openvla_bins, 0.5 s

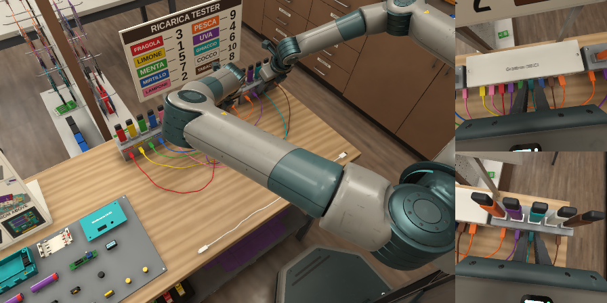R 142 -254 1222, -23 29 93, 82 -45 35, 16. L -50 -145 1139, -24 30 93, 82 -45 35, 16. Base. Camera 876, 1 -60 -80

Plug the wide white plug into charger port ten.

135 119 105 128 132 134 46 131 121 103 128 124 122 38 128 128 128
